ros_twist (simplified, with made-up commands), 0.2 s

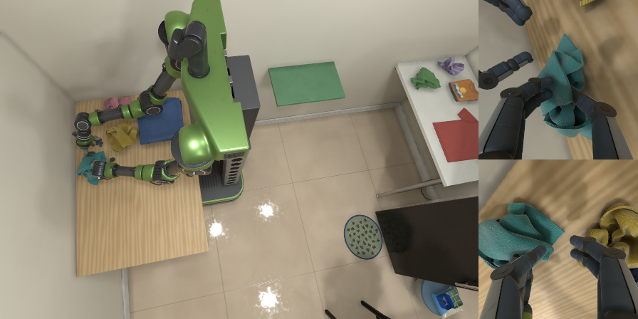R 662 -94 92, 0 0 -100, -58 -82 0, 36, tips 0 -27 146, 12 26 147, -12 26 147. L 670 -7 58, 56 -56 -61, -43 43 -79, 14, tips 0 16 146, 12 -15 147, -12 -16 147. Base. Camera 57 497 1524, -13 -27 -95, -98 17 9

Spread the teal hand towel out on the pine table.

right_twist: {linear: {x: 0.000, y: 0.000, z: 0.000}, angular: {x: 0.00, y: 0.00, z: 0.00}}
right_gripper: {position: 0.036}
right_thumb: {thumb_x: 0.000, thumb_y: 0.000, thumb_z: 0.000}
right_index: {index_x: 0.000, index_y: 0.000, index_z: 0.000}
right_middle: {middle_x: 0.000, middle_y: 0.000, middle_z: 0.000}
left_twist: {linear: {x: 0.000, y: 0.000, z: 0.000}, angular: {x: 0.00, y: 0.00, z: 0.00}}
left_gripper: {position: 0.005}
left_thumb: {thumb_x: 0.000, thumb_y: -0.015, thumb_z: 0.000}
left_index: {index_x: 0.000, index_y: 0.014, index_z: 0.000}
left_middle: {middle_x: 0.000, middle_y: 0.013, middle_z: 0.001}
cmd_vel: {linear: {x: 0.000, y: 0.000}, angular: {z: 0.00}}
